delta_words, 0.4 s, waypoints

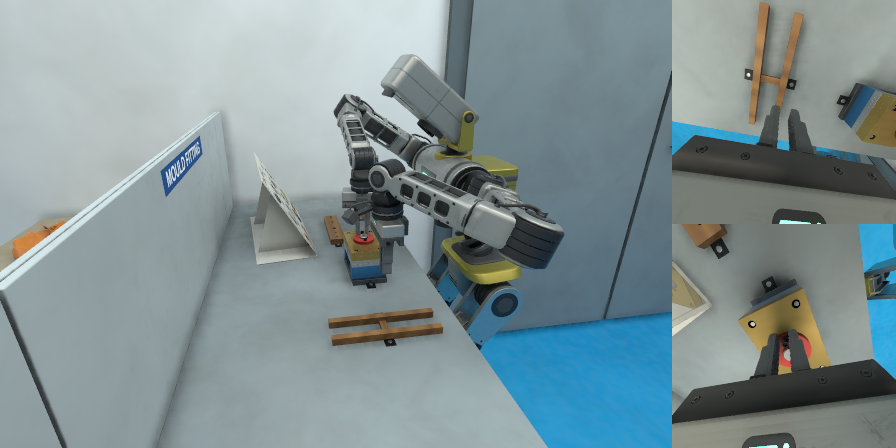R 64 449 1044, 0 100 0, 100 0 -7, 15. L 100 423 772, 1 100 0, -13 0 99, 14. Base. Camera 568, -1 38 92, 100 3 0

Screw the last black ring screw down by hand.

R up 10 away 1 cw 1 L left 2 away 8 B500500500
